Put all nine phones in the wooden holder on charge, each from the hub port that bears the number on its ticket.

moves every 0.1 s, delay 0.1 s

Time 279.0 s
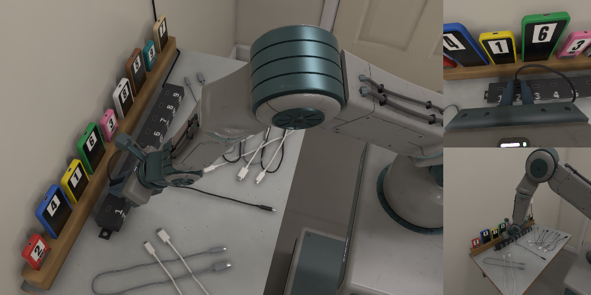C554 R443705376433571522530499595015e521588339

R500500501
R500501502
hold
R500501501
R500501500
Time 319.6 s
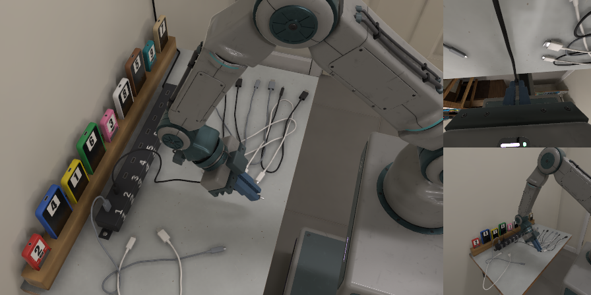C554 R516702368562577483527499596007e523582368

R466485486505500515500
R466486486505500516500
R466486485505501516500
R466485485504501516500
R465485485504500516500
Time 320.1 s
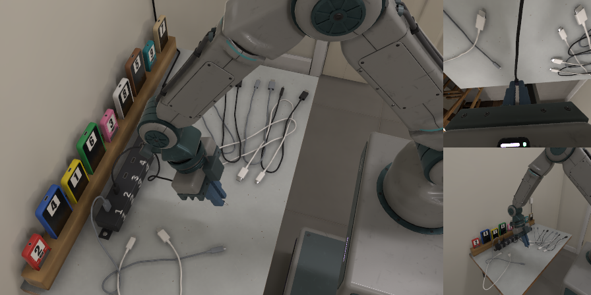C554 R497694360537592491528498596007e532573361

R464484486505500516500
R465483486505500516500
R466482486505500516500
R466483486505500516500
R465484485504500516500
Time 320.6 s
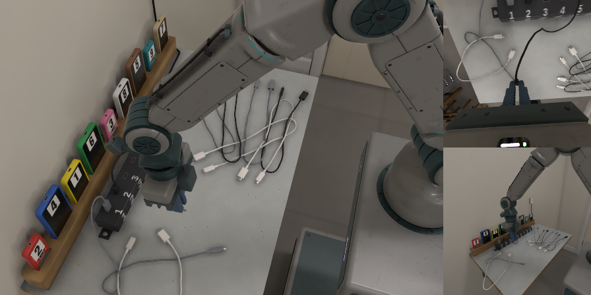C554 R478684353509600499529498596007e539568354

R464486485504500516500
R462487487505500516500
R460488488505500516500
R459489489505500516500
R459490490505500516500
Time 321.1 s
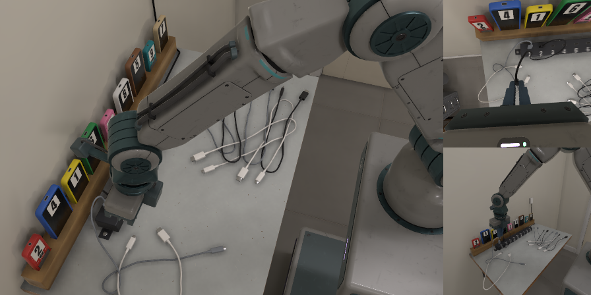C554 R458677345479597508529498596007e541567346

R459490491505500516500
R459489491505500516500
R460489492505500516500
R460489492504501516500
R460489491504501516500
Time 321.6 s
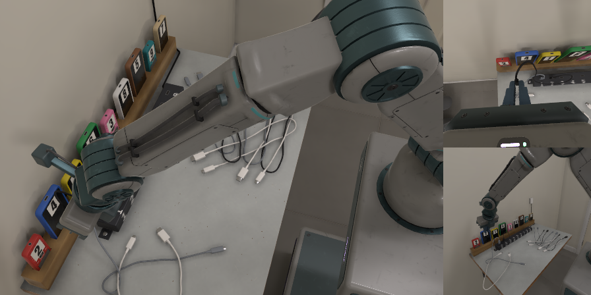C554 R435671340452586516530498595007e538572336

R461490491505500516500
R465495491504500513500
R471500493503500509500
R480503497502500505500
R488503498501500503500
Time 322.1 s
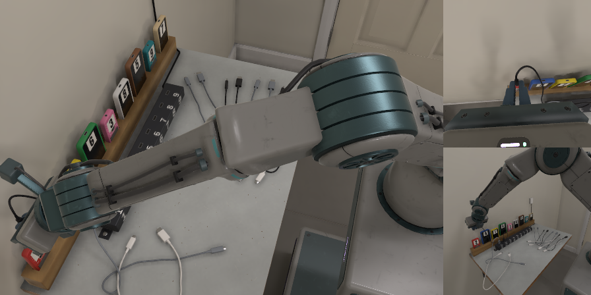C554 R417669336435572522531499595007e533582322

R495502499
hold
R500500501
hold
hold
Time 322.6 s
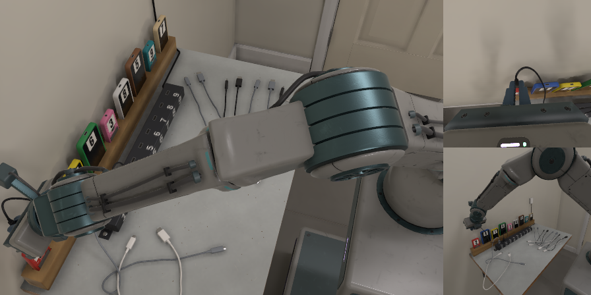C554 R415669335433571522531499595007e531585321

hold
R500506500
R499512501
R497520502
R497523504
R497522503500499500500
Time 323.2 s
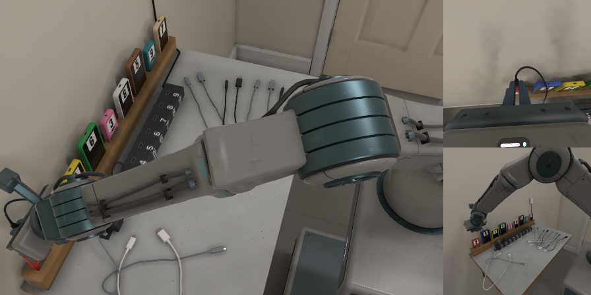C554 R414674335433571522531499595007e529588320

R498518502
R499514501
R500510501
hold
R500501500
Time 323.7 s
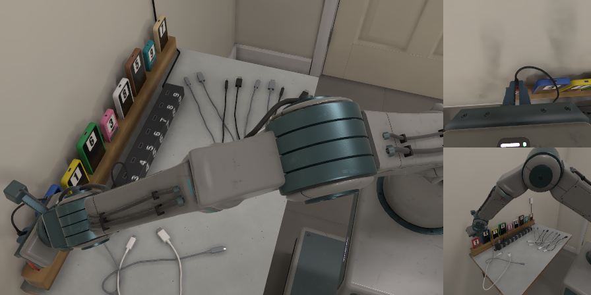C554 R413683337433571522530499595007e525593318

hold
R500500500
hold
R500501500
R500502499
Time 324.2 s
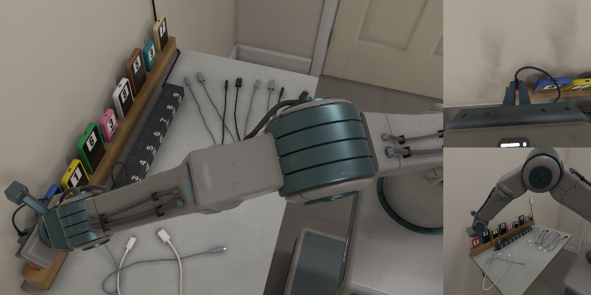C554 R413684337433571522530499595007e525593318

R500503499
R500503499
hold
R500502500
R500503500
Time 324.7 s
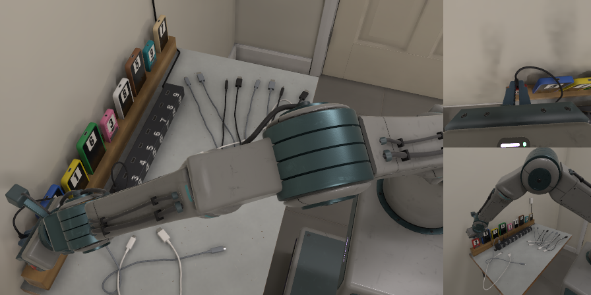C554 R413685336433571522530499595007e525594318

R501504500
R501504500
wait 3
R501503500
hold
hold
